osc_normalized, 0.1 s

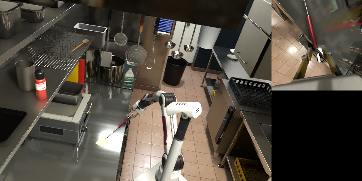R 636 -155 67, 46 18 -87, 82 28 49, 40. Camera -481 951 1342, 59 -60 -54, -63 -76 14

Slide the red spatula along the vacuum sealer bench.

[0.055, 0.026, 0.008, -0.040, -0.076, -0.022, 0.45]
